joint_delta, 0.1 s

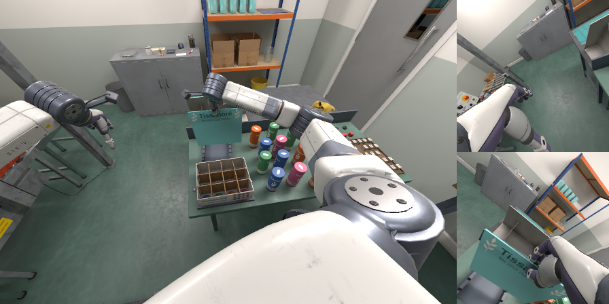R joints 64 46 -59 96 31 -87 64, 659 -311 317, 9 -10 -99, 89 -44 13, 0, tips 15 38 124, 23 52 125, 6 51 125, -10 43 55, -22 42 51. L joints 87 28 -83 81 -124 74 -124, 692 107 350, 0 0 -100, -100 0 0, 96, tips 15 12 123, 21 -106 124, 4 -106 125, -13 -107 122, -28 -104 102. Torso joints 829. Base. Camera 116 -42 736, 55 -35 -76, -53 -85 0

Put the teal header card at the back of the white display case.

R491524500618513426535500t501508497i500497498m500496498r500500500l500500500 L500500500500500501500500 B500500500
